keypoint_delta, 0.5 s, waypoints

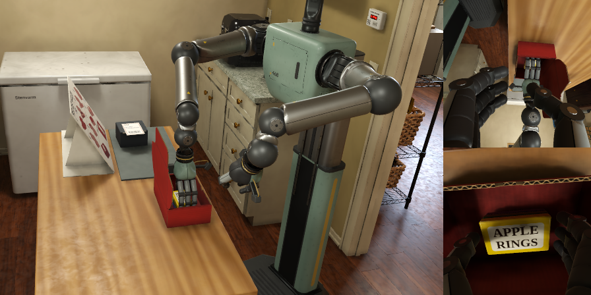R -59 913 1415, 1 100 -1, 33 -1 -95, 107, tips 0 -63 145, 23 61 147, 0 61 147, -23 61 147. L 98 705 1177, -21 77 60, -95 0 -32, 25, tips 0 22 145, 23 -21 147, 0 -20 147, -23 -21 146. Base. Camera 1821, 4 45 89, 100 -9 0

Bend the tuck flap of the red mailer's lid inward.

R499440510502500505502500495t500500500i500500500m500500500r500499500 L500501501496499498505499501t500501501i500500501m500500501r500500501 B500500500
